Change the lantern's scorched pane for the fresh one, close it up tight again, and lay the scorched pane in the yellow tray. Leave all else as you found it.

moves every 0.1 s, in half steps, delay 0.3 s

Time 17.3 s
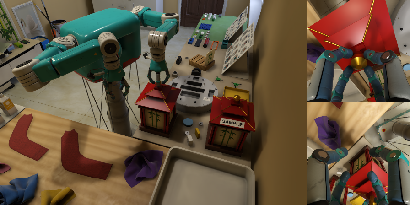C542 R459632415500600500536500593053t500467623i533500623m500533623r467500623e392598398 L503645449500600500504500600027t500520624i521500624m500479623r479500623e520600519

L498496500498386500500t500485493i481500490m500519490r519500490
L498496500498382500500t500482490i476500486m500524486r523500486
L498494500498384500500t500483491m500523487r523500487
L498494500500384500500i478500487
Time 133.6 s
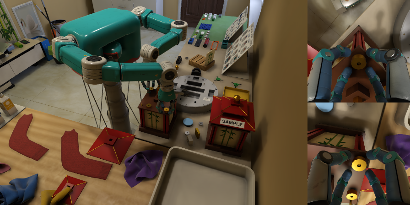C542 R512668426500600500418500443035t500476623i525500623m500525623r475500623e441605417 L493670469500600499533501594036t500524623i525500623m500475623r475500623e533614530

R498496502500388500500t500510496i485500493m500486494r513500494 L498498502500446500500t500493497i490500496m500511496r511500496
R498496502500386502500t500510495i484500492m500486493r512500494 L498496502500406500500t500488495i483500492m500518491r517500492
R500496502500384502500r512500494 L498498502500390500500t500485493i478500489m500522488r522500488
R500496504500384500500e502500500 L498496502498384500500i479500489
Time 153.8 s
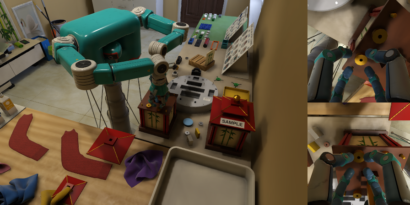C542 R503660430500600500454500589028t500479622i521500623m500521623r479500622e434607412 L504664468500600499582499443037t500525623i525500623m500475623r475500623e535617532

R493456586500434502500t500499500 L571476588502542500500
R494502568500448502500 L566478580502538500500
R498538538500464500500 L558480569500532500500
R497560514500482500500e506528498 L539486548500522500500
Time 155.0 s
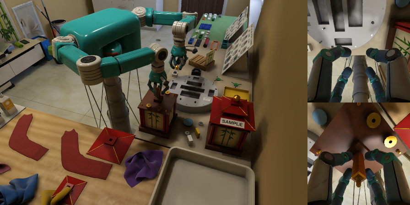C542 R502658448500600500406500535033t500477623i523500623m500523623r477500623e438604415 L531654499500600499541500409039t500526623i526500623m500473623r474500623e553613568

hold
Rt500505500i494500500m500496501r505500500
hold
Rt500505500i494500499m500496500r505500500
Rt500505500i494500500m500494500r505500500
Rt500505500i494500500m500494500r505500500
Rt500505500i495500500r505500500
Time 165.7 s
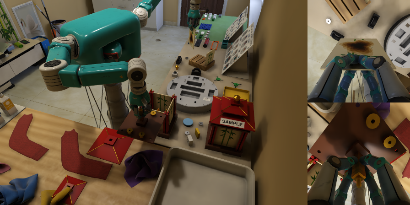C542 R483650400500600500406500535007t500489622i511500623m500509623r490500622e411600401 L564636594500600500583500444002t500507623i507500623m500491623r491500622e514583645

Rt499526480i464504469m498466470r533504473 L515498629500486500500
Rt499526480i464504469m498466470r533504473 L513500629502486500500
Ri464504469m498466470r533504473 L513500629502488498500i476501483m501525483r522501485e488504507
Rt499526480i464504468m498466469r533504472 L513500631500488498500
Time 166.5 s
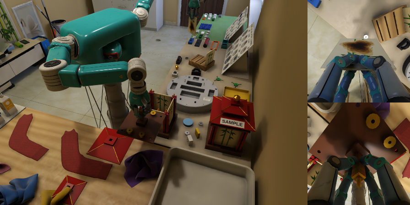C542 R483650400500600500407500535007t500489622i511500623m500509623r490500622e411600401 L572638651500600499592499461002t500507623i507500623m500491623r491500622e499580650

Ri464504469m498466470r533504473 L503496550500496498500
Ri464504469m498466470r533504473 L501496524i476501483r522501485
Ri464504469m498466470r533504473 Li476501483m501525483r522501485
Ri464504469m498466470r533504473 L500498502502500500500i476501483m501525483r522501485
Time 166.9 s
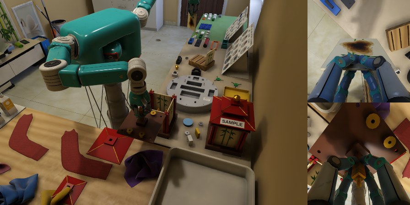C542 R483650400500600500407500535007t500489622i511500623m500509623r490500622e411600401 L575638671500600500594500467002t500507623i507500623m500491623r491500622e505582649

Ri464504469m498466470r533505473 Li476501483m501525483r522501485
Ri464504469m498466470r533505473 L498498498i476501483m501525483r522501485
Ri464504469m498466470r533505473 L499502490500506500500i476501483m501525483r522501485
Ri464504469m498466470r533505473 L501508476500516500500i476501483m501525483r522501485
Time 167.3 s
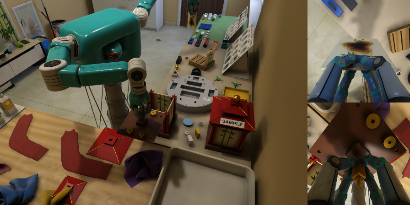C542 R483650400500600500407500535007t500489622i511500623m500509623r490500622e411600401 L575638673500600500595500468002t500507623i507500623m500491623r491500622e506583649

Ri464504469m498466470r533505473 L504522454500530500500i476501483m501525483r522501485
Ri464504469m498466470r533505473 L506534430500544500500i476501483m501525483r522501485
Ri464504469m498466470r533505473 L505542412500554500500i476501483m501525483r522501485e496506506
Ri464504469m498466470r533505473 L507548402500562500500i476501483m501525483r522501485
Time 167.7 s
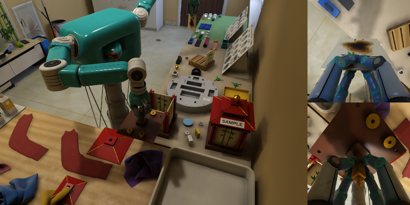C542 R483650400500600500407500535007t500489622i511500623m500509623r490500622e411600401 L575640669500600500591500460002t500507623i507500623m500491623r491500622e506582649

Ri464504469m498466470r533505473 L507552398500566500500i476501483m501525483r522501485
Ri464505469m498466470r533505473 L508554396500566500500i476501483m501525483r522501485
Ri464505469m498466470r533505473 L508550396500564500500i476501483m501525483r522501485
Ri464505469m498466470r533505473 L507550398500564500500i476501483m501525483r522501485
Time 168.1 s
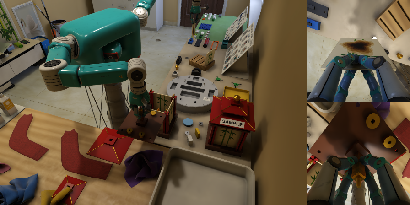C542 R483650400500600500407500535007t500489622i511500623m500509623r490500622e411600401 L577650649500600501567500425002t500507623i507500623m500491623r491500622e505583650

Ri464505469m498466470r533505473 L506554416500560500500i476501483m501525483r522501485
Rt499526481i464505469m498466470r533505473 L503552440500552502500i476501483m501525483r522501485
Rt499526481i464505469m498466470r533505473 L500544468500532502500i476501483m501525483r522501485
Rt499526481i464505469m498466470r533505473 L500530492500514500500i476501483m501525483r522501485
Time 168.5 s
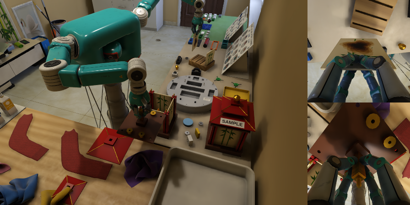C542 R483650400500600500406500535007t500489622i511500623m500509623r490500622e411600401 L578663627500600501524501403002t500507623i507500623m500491623r491500622e512585647

Ri464505469m498466470r533505473 L498514502i476501483m501525483r522502485
Ri464505469m498466470r533505473 L498502502i476502483m501525483r522502485
Ri464505469m498466470r533505473 Li476502483m501525483r522502485
Ri464505469m498466470r533505473 Li476502483m501525483r522502485
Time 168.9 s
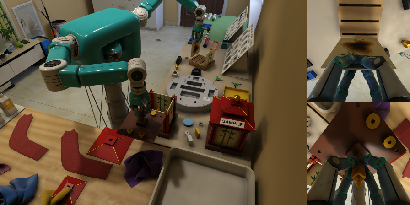C542 R483650400500600500406500535007t500489622i511500623m500509623r490500622e411600401 L579672621499600501503501400002t500507623i507500623m500491623r491500622e518588645

Ri464505469m498466470r533505473 Li476502483m501525483r522502485
Ri464505469m498466470r533505473 Li476502483m501525483r522502485
Ri464505469m498466470r533505473 L500500500i476502483m501525483r522502485
Ri464505469m498466470r533505473 L502506494i476502483m501525483r522502485
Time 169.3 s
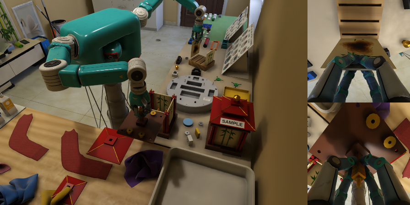C542 R483650400500600500407500535007t500489622i511500623m500509623r490500622e411600401 L579672621499600501503501400002t500507623i507500623m500491623r491500622e518588645

Ri464505469m498466470r533505473 L504512492i476502483m501525483r522502485
Ri464505469m498466470r533505473 L504514492i476502483m501525483r522502485
Ri464505469m498466470r533505473 L502510494i476502483m501525483r522502485
Ri464505469m498466470r533505473 L500502496498500498500i476502483m501525483r522502485
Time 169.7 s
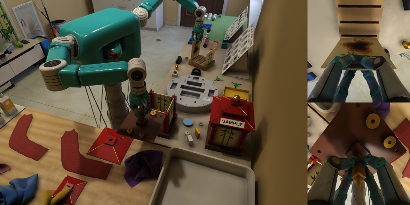C542 R483650400500600500407500535007t500489622i511500623m500509623r490500622e411600401 L579674620499600501503501400002t500507623i507500623m500491623r491500622e519588644

Ri464505469m498466470r533505473 Li476502483m501525483r522502485
Ri464505469m498466470r533505473 Li476502483m501525483r522502485
Ri464505469m498466470r533505473 Li476502483m501525483r522502485
Ri464505469m498466470r533505473 L500500502i476502483m501525483r522502485
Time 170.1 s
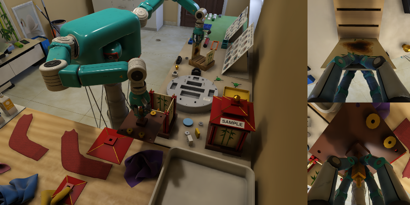C542 R483650400500600500407500535007t500489622i511500623m500509623r490500622e411600401 L580676619500600501503501400002t500507623i507500623m500491623r491500622e520589643

Rt499526480i464505469m498466470r533506473 L500504502i476502483m501525483r522502485
Rt499526480i464505469m498466470r533506473 L498506502i476502483m501525483r522502485
Rt499526480i464505469m498466470r533506473 L498506502i476502483m502525483r522502485
Rt499526481i464505469m498466470r533506473 L498508500t501482488i476502483m502525483r522502485
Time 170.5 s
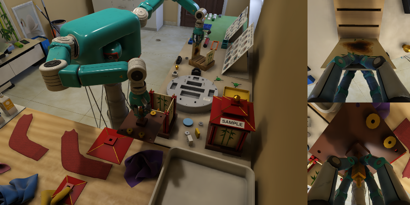C542 R483650400500600500407500535007t500489622i511500623m500509623r490500622e411600401 L580676619500600500503500400002t500507623i507500623m500491623r491500622e520589643

Rt499526481i464505469m497466470r533506473 L500508502i476502483m502525483r522502485
Rt499526480i464505469m497466470r533506473 L500508502i476502483m502525483r522502485
Rt499526480i464505469m497466470r533506473 L498508500i476502483m502525483r522502485
Rt499526480i464505469m497466470r533506473 L498508500i476502483m502525483r522502485
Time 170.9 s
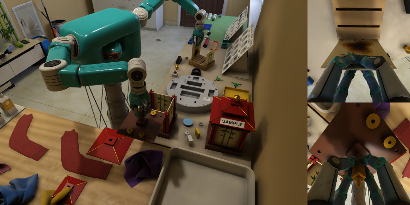C542 R483650400500600500407500535007t500489622i511500623m500509623r490500622e411600401 L580679619500600501503501400002t500507623i507500623m500491623r491500622e521590643

Rt499525480i464505469m497466470r533506473 L498506500i476502483m502525483r522502485
Rt499525480i464505469m497466470r533506473 L500506502i476502483m502525483r522502485
Rt499525481i464505469m497466470r533506473 L500508502i476502483m502525483r522502485
Rt499525481i464506469m497466470r533506473 L498508502i476502483m502525483r522502485
